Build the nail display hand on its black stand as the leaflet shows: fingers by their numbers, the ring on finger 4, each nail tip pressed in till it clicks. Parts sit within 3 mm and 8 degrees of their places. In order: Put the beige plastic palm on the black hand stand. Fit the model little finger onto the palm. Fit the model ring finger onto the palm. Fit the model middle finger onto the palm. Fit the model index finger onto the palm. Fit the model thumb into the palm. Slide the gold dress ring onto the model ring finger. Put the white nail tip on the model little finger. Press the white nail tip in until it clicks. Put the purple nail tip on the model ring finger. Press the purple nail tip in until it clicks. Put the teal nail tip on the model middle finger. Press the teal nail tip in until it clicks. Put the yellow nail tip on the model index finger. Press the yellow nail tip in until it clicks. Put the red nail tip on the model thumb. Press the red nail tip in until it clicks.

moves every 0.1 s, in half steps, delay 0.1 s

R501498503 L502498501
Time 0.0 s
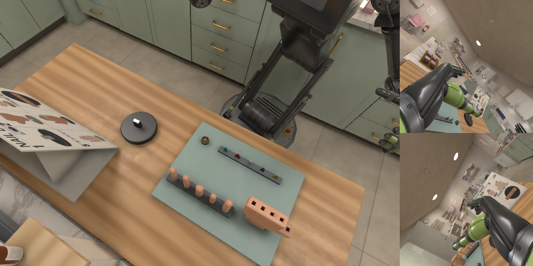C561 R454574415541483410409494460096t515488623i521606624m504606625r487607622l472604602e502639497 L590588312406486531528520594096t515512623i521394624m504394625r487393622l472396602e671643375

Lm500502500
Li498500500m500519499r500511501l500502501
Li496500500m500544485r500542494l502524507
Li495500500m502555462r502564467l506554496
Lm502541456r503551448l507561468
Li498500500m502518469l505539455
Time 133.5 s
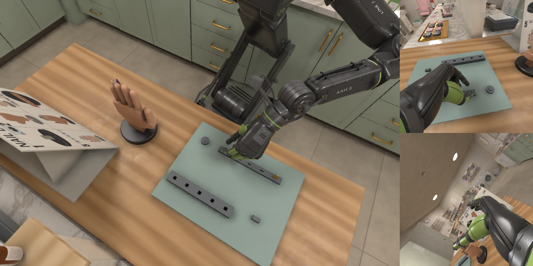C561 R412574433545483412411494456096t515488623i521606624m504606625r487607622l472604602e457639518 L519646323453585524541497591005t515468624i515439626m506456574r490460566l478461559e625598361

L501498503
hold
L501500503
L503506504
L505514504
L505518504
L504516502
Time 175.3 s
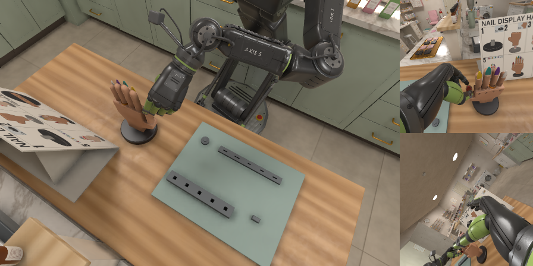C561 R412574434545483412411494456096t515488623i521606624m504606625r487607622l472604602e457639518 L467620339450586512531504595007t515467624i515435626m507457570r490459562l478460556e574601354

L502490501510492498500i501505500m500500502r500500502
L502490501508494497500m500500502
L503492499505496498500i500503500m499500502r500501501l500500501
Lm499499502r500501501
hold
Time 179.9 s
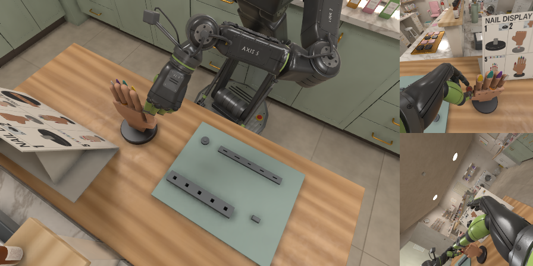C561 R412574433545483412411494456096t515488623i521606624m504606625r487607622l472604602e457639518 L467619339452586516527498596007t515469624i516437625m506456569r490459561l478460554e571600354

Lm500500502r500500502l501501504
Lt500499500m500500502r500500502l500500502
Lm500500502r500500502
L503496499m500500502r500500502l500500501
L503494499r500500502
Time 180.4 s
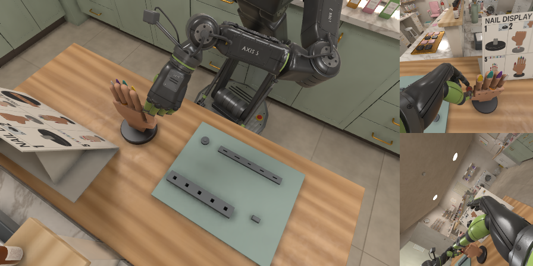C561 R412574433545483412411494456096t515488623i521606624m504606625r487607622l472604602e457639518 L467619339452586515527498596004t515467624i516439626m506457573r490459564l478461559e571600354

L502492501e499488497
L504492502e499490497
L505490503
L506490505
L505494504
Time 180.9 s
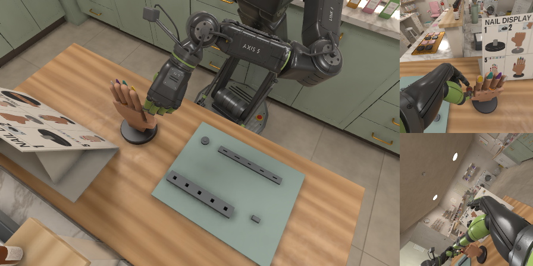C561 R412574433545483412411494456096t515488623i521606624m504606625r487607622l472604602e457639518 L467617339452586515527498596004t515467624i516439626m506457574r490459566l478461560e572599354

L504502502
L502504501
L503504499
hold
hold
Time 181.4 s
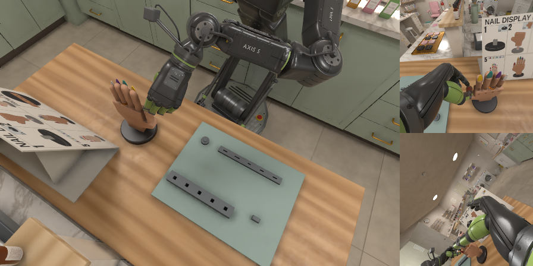C561 R412574433545483412411494456096t515488623i521606624m504606625r487607622l472604602e457639518 L467618339452586515527498596004t515467624i516439626m506457574r490459566l478461560e572599354

hold
L502498501
L499498502
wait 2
L503498499
hold
Lt500496500i501505500
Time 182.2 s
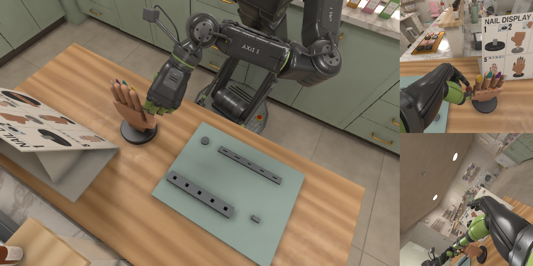C561 R412574433545483412411494456096t515488623i521606624m504606625r487607622l472604602e457639518 L467618339452586515527498596004t515467624i516439626m506457574r490459566l478461560e572599354

hold
Lt500496500i501506500
Lt500496500i500505500
Lt500496500i500505500
Lt500496500
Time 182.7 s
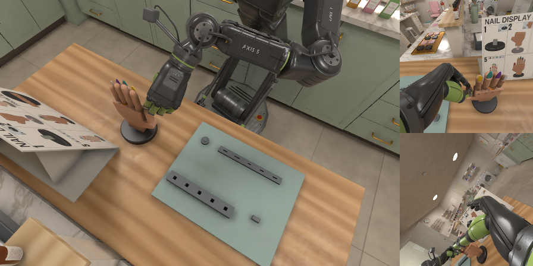C561 R412574433545483412411494456096t515488623i521606624m504606625r487607622l472604602e457639518 L467618339452586515527498596000t515462624i516446626m506457574r490459566l478461560e572599354

Lt500499500
Lt501489496i502513495m500500499r500500499l500500499
Lt502477490i504523489m500500497r500500497l501500497
Lt503470484i506530483
Lt504471485i506529484m500500497r500500497
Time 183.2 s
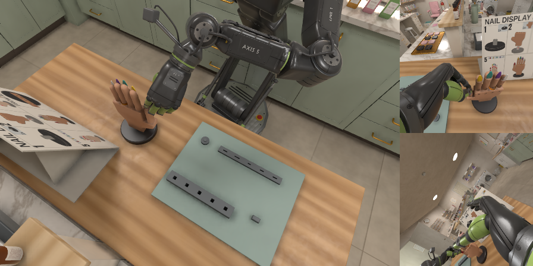C561 R412574433545483412411494456096t515488623i521606624m504606625r487607622l472604602e457639518 L467618339452586515527498596000t515460624i517449625m506457572r490459564l479461558e572599354

Li506530484m500500497r500500497l501500497
Lm500500497
Lm500500497r500500497
Lm500500497r500499497l500500498
hold
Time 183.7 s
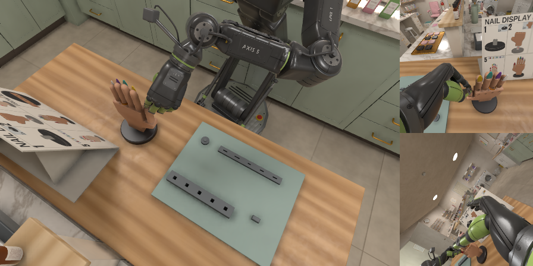C561 R412574433545483412411494456096t515488623i521606624m504606625r487607622l472604602e457639518 L467618339451586515527498596000t515459624i517449625m506457567r490459560l479461555e572599354

Lt505471486m500500497r500499497l500499498
hold
hold
L504500502m500499499r499499499l500499499
L504504500
L504508497
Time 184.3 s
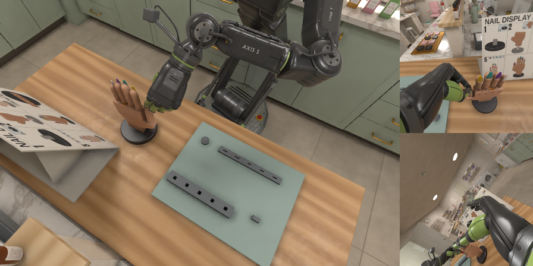C561 R412574433545483412411494456096t515488623i521606624m504606625r487607622l472604602e457639518 L467618339451586515527498596000t515460624i517449625m506456564r490458556l479459552e572599354

L504510497
L503512499
L503516499
L501522498
L501526498
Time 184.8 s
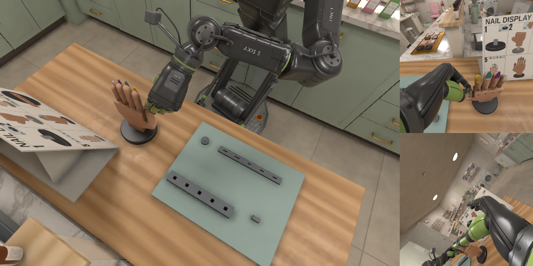C561 R412574434545483412411494456096t515488623i521606624m504606625r487607622l472604602e457639518 L467619339450586515527499596000t515460624i517450625m506456563r490458556l478459551e572600354

hold
hold
L501516503
L503506504
L502500505
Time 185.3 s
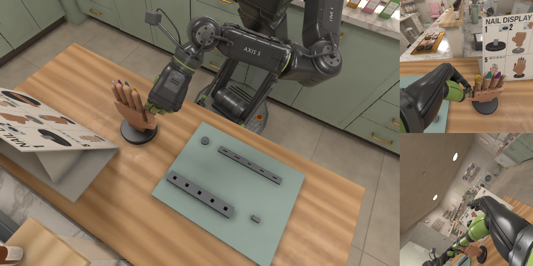C561 R412574434545483412411494456096t515488623i521606624m504606625r487607622l472604602e457639518 L467619339450586515527499596000t515460624i517450625m506456563r490458556l478459551e572600354

L502496505
hold
hold
hold
hold
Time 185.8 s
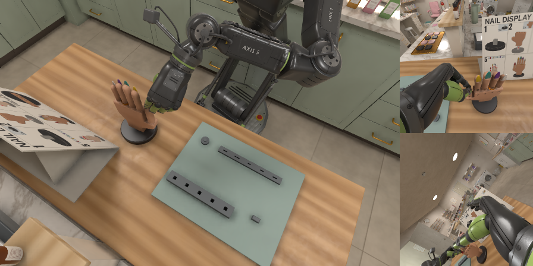C561 R412574433545483412411494456096t515488623i521606624m504606625r487607622l472604602e457639518 L467618339451586515527498596000t515460624i517449625m506456563r490458556l478459551e572600354

hold
Lt502485494i503516493
Lt499500500i500501500
Lt500502500i500498500
Lt500504500i499496500
Lt500507500i498487501m500501503r500501502l500501502
L502498501t501508500i499489499m500500502r501503503l500501503
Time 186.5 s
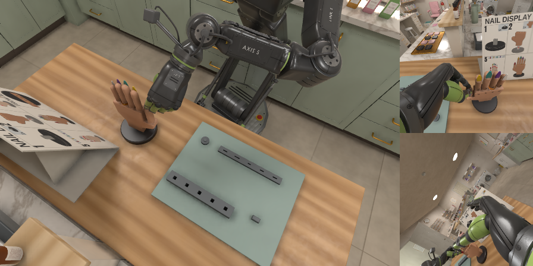C561 R412574433545483412411494456096t515488623i521606624m504606625r487607622l472604602e457639518 L467619339452586515527498596000t514463624i516447626m506456563r490458556l478459551e572600354

Lt500503500i499494499m500501507r500501506
Li500500499m500500504r500501504l501501505
L502494501r500500503
Lm500500502r500500502l501501504
L502492501m500500502r500500502l500500502
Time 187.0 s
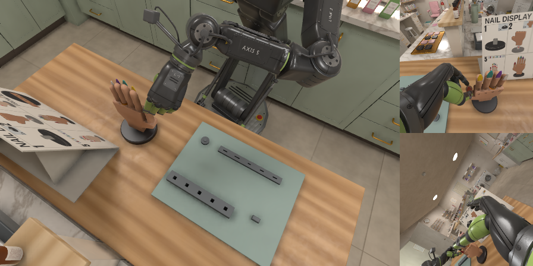C561 R412574433545483412411494456096t515488623i521606624m504606625r487607622l472604602e457639518 L467619339452586515527498596005t515468624i515438625m506457569r490460562l479461557e572600354

L504492502m500500502r500500502
L504490502m500500502r500500502l500500501
L505490503m500500502r500500502
L505492504502502501500m500500502
L505500503m500500502
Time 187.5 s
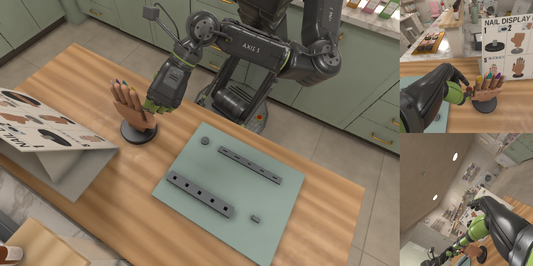C561 R412574433545483412411494456096t515488623i521606624m504606625r487607622l472604602e457639518 L467617340451586515527498596005t515467624i515439625m507457572r490460565l479461559e571599354

L504504502
L502504501
L502502501
hold
hold
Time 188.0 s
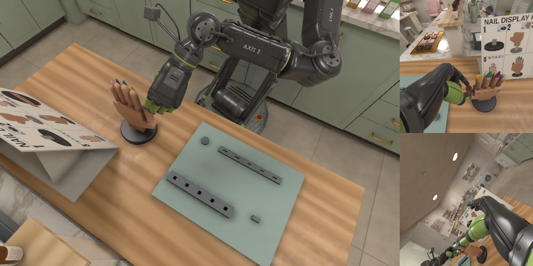C561 R412574433545483412411494456096t515488623i521606624m504606625r487607622l472604602e457639518 L467618340451586517528497596005t515467624i515439625m507457574r490460566l479461560e572600354

hold
L501500498500498500500
L499500497497498501500
hold
hold
hold
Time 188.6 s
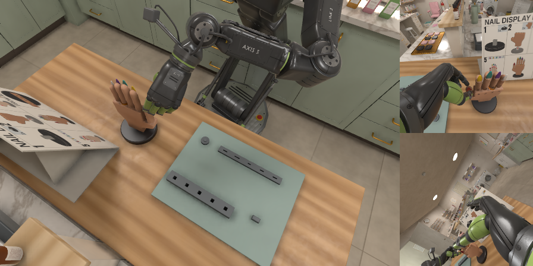C561 R412574433545483412411494456096t515488623i521606624m504606625r487607622l472604602e457639518 L467618339451586515527498596005t515467624i515439625m507457574r490460566l479461560e571600354

Lt500496500i500503500
hold
Li500504500
Lt500497500i500504500
Lt500497500
Lt500497500i500504500
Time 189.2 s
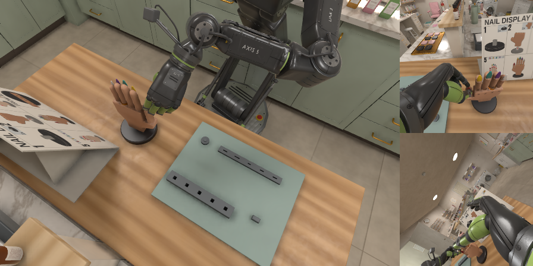C561 R412574433545483412411494456096t515488623i521606624m504606625r487607622l472604602e457639518 L467618339451586515527498596000t515463624i516443625m507457574r490460566l479461560e571600354

Lt500497500i500504500
Lt500497500i500504500
Lt500499500i500502500
Lt501490496i502511495m500500499r500500499l500500499
Lt502479490i504521489m500500497r500500497l501500497
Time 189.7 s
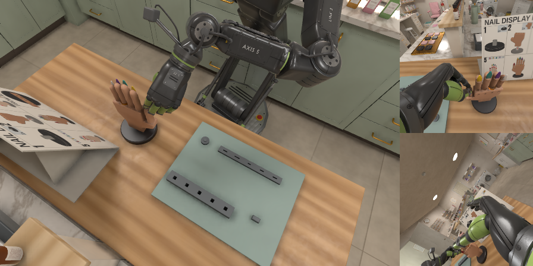C561 R412574433545483412411494456096t515488623i521606624m504606625r487607622l472604602e457639518 L467618339451586515527498596000t515461624i516446626m507457574r490460566l479461560e571600354

Lt504471485i506528484
Lm500500497r500500497
Lm500500497r500500497l501500497
Lt505473487m500500497
Lm500500497r500500497
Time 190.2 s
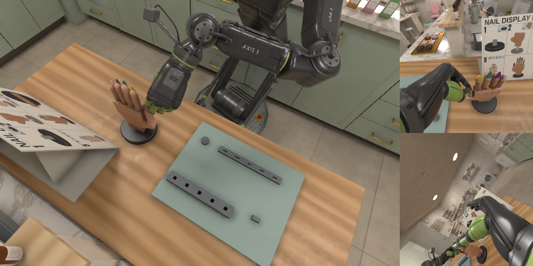C561 R412574433545483412411494456096t515488623i521606624m504606625r487607622l472604602e457639518 L467618339451586515527498596000t514458623i517448625m507457570r490460561l479461555e571600354

Lm500500497r500500497l500500498
hold
L503502499m500500497r500499498l500499498
L503506499
L505508498
L505510498m500499498r499499499l500499499
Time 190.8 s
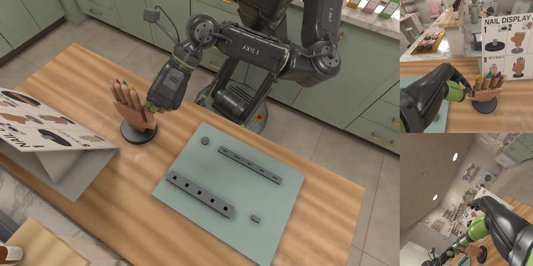C561 R412574434545483412411494456096t515488623i521606624m504606625r487607622l472604602e457639518 L467618339451586515527499596000t514458623i517448625m507457565r491460558l479460552e572600354

L503514499
L501520498
L499526497i505526486m500499499r500499499l500499499
L501528498
L500528500
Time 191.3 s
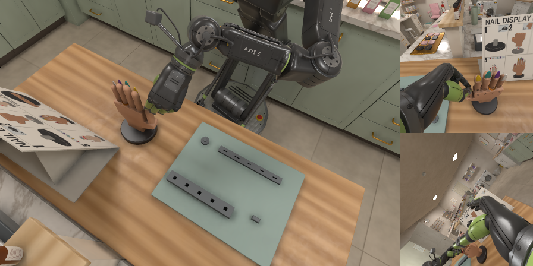C561 R412574434545483412411494456096t515488623i521606624m504606625r487607622l472604602e457639518 L467619339450585515527499596000t515458623i517448625m507455563r490459557l479459551e572601354

L502522501i505527485r500498499
L503510504
L503502504
L500496504e496490498
L502496505
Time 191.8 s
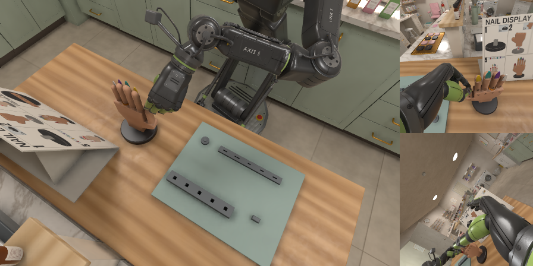C561 R412574433545483412411494456096t515488623i521606624m504606625r487607622l472604602e457639518 L467619339450586515527499596000t515458623i517448625m507455563r490457556l478458551e572601354

hold
hold
hold
L502498501
Lt502486495i502514494
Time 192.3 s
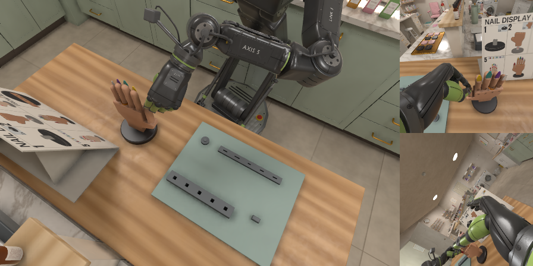C561 R412574434545483412411494456096t515488623i521606624m504606625r487607622l472604602e457639518 L467618339451586515527499596000t515458623i517448625m507455563r490457556l478458551e572600354

Lt500501500i500501500
Lt500502500i500498500
Lt500504500i500496500
Lt501505500i500494500m500500502r500501502l500501501
Lt501506500i499493500m500503504r500504504l500502505
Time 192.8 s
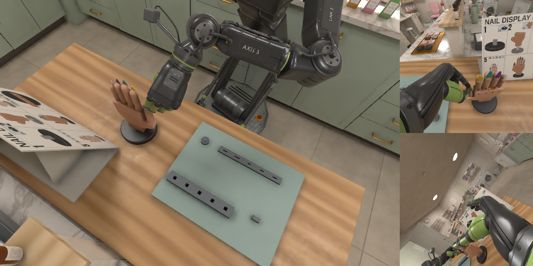C561 R412574433545483412411494456096t515488623i521606624m504606625r487607622l472604602e457639518 L467618339451586515527498596000t514462624i517445625m507455563r490457556l478458551e572599354

Li499495500m500501505r500501505l500501504
Lt500502501m500501508r500501503l501502504
Lr500499504l501501504
L502494501m499500505r500500504l501501504
L502492501l500499503
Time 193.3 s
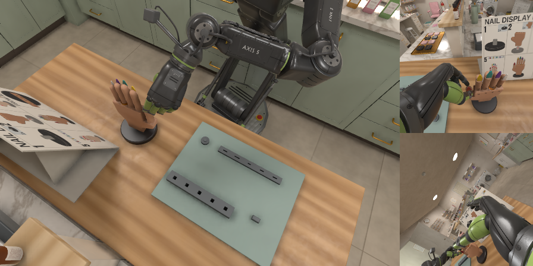C561 R412574433545483412411494456096t515488623i521606624m504606625r487607622l472604602e457639518 L467618339451586515527498596004t515467624i516439625m507457572r490459562l479461557e572600354

L504492502m500500502r500500502l500500502
L504492502l500500501
L504490502503500499500m500500501r500501501
Lr500501501
L502500501
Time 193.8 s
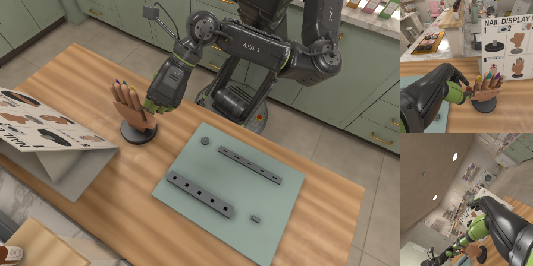C561 R412574433545483412411494456096t515488623i521606624m504606625r487607622l472604602e457639518 L467617340451586516527497596004t515467625i516439625m506457574r490459565l479461560e571599354

L502504501
L504504502
L504502502
hold
hold
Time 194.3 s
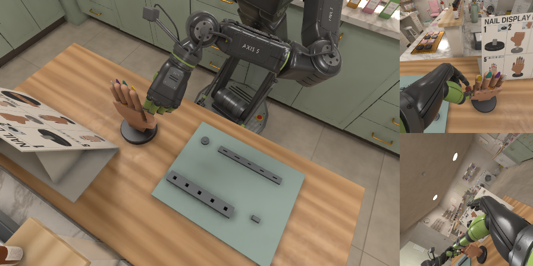C561 R412574433545483412411494456096t515488623i521606624m504606625r487607622l472604602e457639518 L467618340452586516527497596004t515467625i516439625m506457574r490460566l479461560e571599354

hold
L503498499t500494500i500503501
L501498498
Lt500494500i500504500
L502498501t500494500i501507500
hold
Li501506499
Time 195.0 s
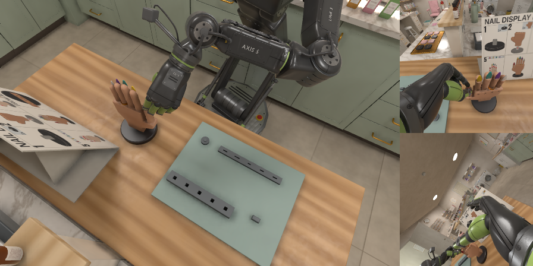C561 R412574433545483412411494456096t515488623i521606624m504606625r487607622l472604602e457639518 L467618339452586516527497596000t515460625i516443626m506457574r490460566l479461560e571599354

Lt501488495i502512495m500500499r500500499l500500499
L503500499498500499500t503476489i504522489m500500497r500500497l501500497
Lt504468483i506529483
Lt504470484i506529484m500500497r500500497l501499497
Lt504471485m500500497r500500497l501499497
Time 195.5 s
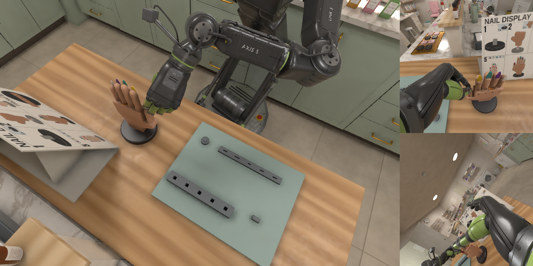C561 R412574433545483412411494456096t515488623i521606624m504606625r487607622l472604602e457639518 L467618339452586516527498596000t515457624i517446625m506457572r490460563l479461557e571599354

L504500502m500500497
L504502500t505471485m500500497r500500497l500500498
L505506498
L504510497m500500497r500499497l500500498
L503512499
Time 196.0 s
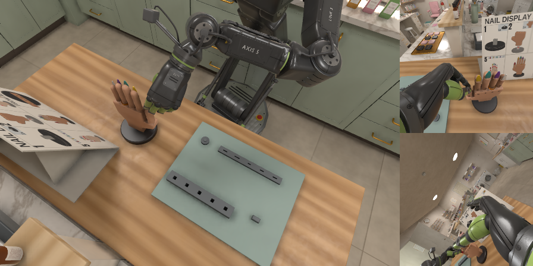C561 R412574434545483412411494456096t515488623i521606624m504606625r487607622l472604602e457639518 L467618339452586515527498596000t515457624i516446625m506456568r490460559l479460554e572600354

L501516498m500500497l500499498
L499524497m500499497r499499499
L500532496
L502532496
Lr500499499l500499499
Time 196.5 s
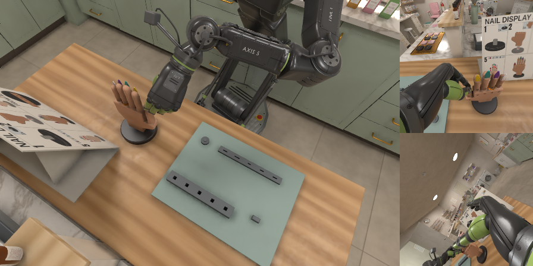C561 R413574434545483412411494456096t515488623i521606624m504606625r487607622l472604602e457639518 L467619339450585515527499596000t515457624i516447625m506455563r490458557l479459552e572601354

L503518499
L504504502
L501498503
L501494503
L503494504
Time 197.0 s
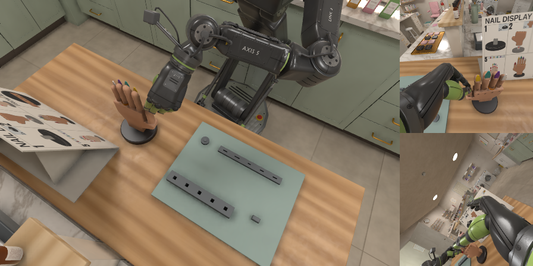C561 R412574433545483412411494456096t515488623i521606624m504606625r487607622l472604602e457639518 L467619339452586515527498596000t515457624i516447625m506455563r490458556l478458551e571600354

hold
hold
L504498502
Lt504478490i505523489
Lt501492497i501508497
Lt500501500i500499500
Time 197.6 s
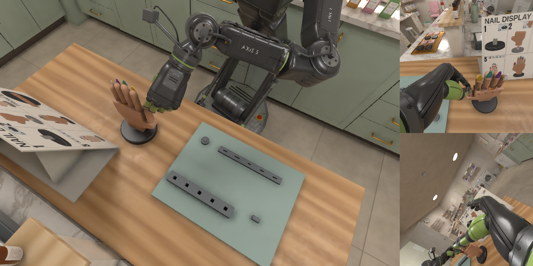C561 R412574433545483412411494456096t515488623i521606624m504606625r487607622l472604602e457639518 L467618339452586515527498596000t514457624i516446625m506455563r490458556l478458551e571600354

Lt500503500i500497500
Lt500505500i499495500
Lt501519500i499483499m500500502r500500503l500501504
Lt501527500i499476500m500501507r500501504l500501503
Lt500522500i499481500m500501505r500500505l501502506
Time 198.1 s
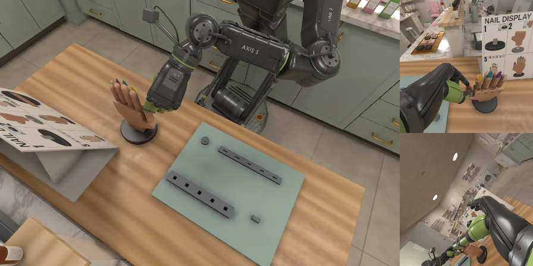C561 R412574433545483412411494456096t515488623i521606624m504606625r487607622l472604602e457639518 L467618339452586516527498596009t515469624i515435625m506455564r490458558l478459553e571600354

Li500491500m500500506r500500504l500501503
Lt500503500m500500505r500500504l500500503
Lm500500505r500500502l500500502
Lr500500502
hold
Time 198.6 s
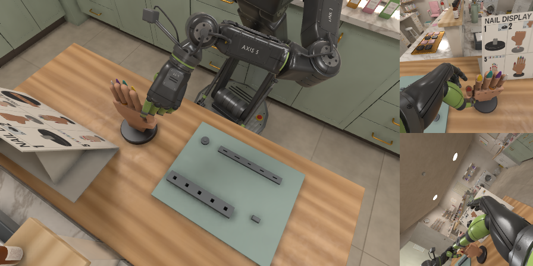C561 R412574433545483412411494456096t515488623i521606624m504606625r487607622l472604602e457639518 L467618339452586516527498596032t515486624i515421625m506456574r490458564l478460558e571600354

Lr500501501l501500501
Lr500501501
hold
L502496501r500501501l500501501
L502488501
L504476500
L513458500
L527444499e513470491
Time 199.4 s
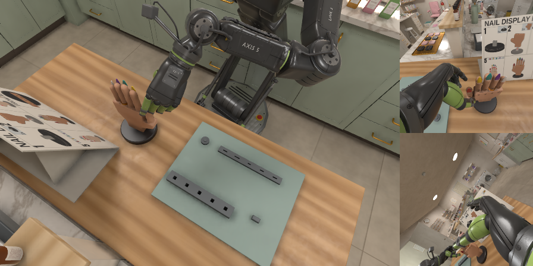C561 R412574433545483412411494456096t515488623i521606624m504606625r487607622l472604602e457639518 L467615339452586515527498596032t515486624i515421625m506456574r490460566l479461560e571599354

L554442494
L579448491
L594454489502500501500
L594458489
L585464489
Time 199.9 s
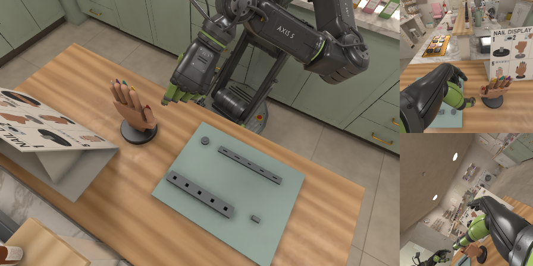C561 R412574433545483412411494456096t515488623i521606624m504606625r487607622l472604602e457639518 L484602337451586515527498596032t515486624i515421625m506456574r490460566l479461560e583593351

L570470493
L548478496
L529486498
L513494500
hold
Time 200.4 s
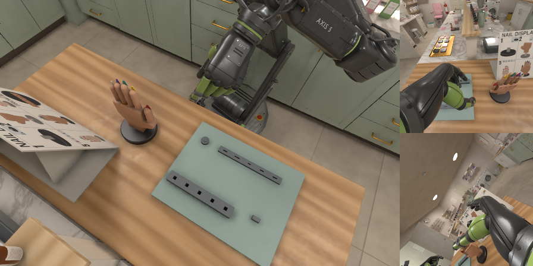C561 R412574433545483412411494456096t515488623i521606624m504606625r487607622l472604602e457639518 L498596335452586515527498596032t515486624i515421625m506456574r490460566l479461560e596591351

hold
hold
hold
hold
hold
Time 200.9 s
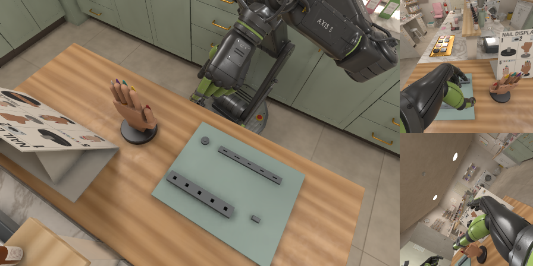C561 R412574433545483412411494456096t515488623i521606624m504606625r487607622l472604602e457639518 L498596335452586516527498596032t515486624i515421625m506456574r490460566l479461560e597591351

hold
hold
hold
hold
hold
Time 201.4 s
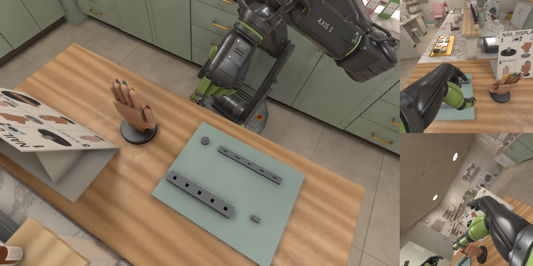C561 R412574433545483412411494456096t515488623i521606624m504606625r487607622l472604602e457639518 L498596335452586516527498596032t515486624i515421625m506456574r490460566l479461560e597591351

done
